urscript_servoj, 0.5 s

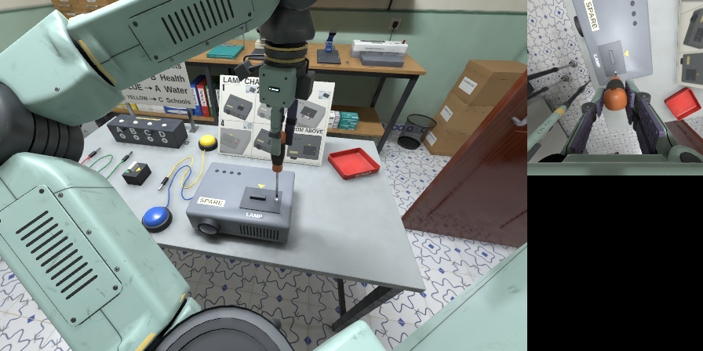R joints -29 120 60 107 51 106 -132, 523 -223 295, 0 0 -100, 64 -77 0, 31. Torso joints 608. Base. Head -27 45. Camera 229 -37 540, 63 -32 -71, -45 -89 0
servoj([-0.5003, 2.0943, 1.0456, 1.8634, 0.8931, 1.8464, -2.2969])
rq_move(188)
set_torso([0.608])
set_base([0.000, 0.000, 0.0000])
set_head([-0.4702, 0.7838])

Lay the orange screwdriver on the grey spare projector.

servoj([-0.5182, 2.0785, 1.0001, 1.8343, 0.8846, 1.8715, -2.2299])
rq_move(252)
